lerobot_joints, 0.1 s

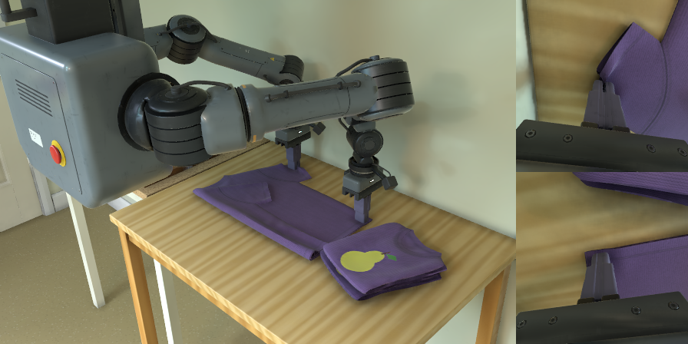R joints 94 30 -121 84 -61 6 55, 535 -219 14, 0 0 -100, -100 -1 0, 0. L joints 90 1 -127 48 -61 23 -126, 620 94 15, 0 0 -100, -100 0 0, 2. Torso joints 525. Base. Camera -406 -935 777, 57 67 -47, 74 -67 -5
{"right_j1.pos": 93.7, "right_j2.pos": 29.8, "right_j3.pos": -120.9, "right_j4.pos": 84.4, "right_j5.pos": -61.5, "right_j6.pos": 5.8, "right_j7.pos": 54.7, "right_grip.pos": 0, "left_j1.pos": 89.9, "left_j2.pos": 0.9, "left_j3.pos": -126.8, "left_j4.pos": 48.4, "left_j5.pos": -60.5, "left_j6.pos": 23.4, "left_j7.pos": -126.0, "left_grip.pos": 3, "t1.pos": 525.3, "forward.pos": 0.0, "left.pos": 0.0, "turn_left.pos": 0.0}

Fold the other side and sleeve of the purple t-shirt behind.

{"right_j1.pos": 93.4, "right_j2.pos": 30.1, "right_j3.pos": -121.0, "right_j4.pos": 84.9, "right_j5.pos": -61.3, "right_j6.pos": 5.4, "right_j7.pos": 54.9, "right_grip.pos": 0, "left_j1.pos": 89.6, "left_j2.pos": 1.0, "left_j3.pos": -126.8, "left_j4.pos": 48.7, "left_j5.pos": -60.5, "left_j6.pos": 23.3, "left_j7.pos": -125.9, "left_grip.pos": 6, "t1.pos": 524.8, "forward.pos": -0.1, "left.pos": 0.0, "turn_left.pos": 0.0}
